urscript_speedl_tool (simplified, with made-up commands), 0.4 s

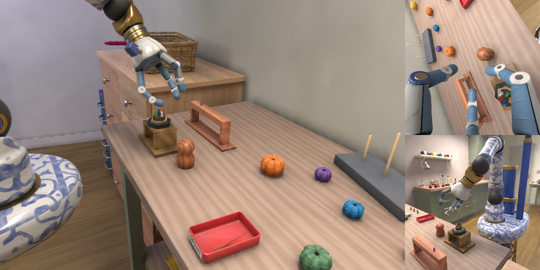R -68 223 693, 54 77 -34, -60 64 48, 55, tips 0 -38 146, 29 17 146, -29 17 146. Base. Camera 391, 1 43 90, 100 -3 0

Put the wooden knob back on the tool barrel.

speedl(in_tool([0.019, -0.032, 0.053, -0.59, 0.07, 0.13]), a=5)
rq_move(154)
set_thumb([0.000, 0.005, 0.002])
set_index([0.006, 0.005, 0.004])
set_middle([-0.007, 0.005, 0.003])
set_base([0.000, 0.000, 0.000])
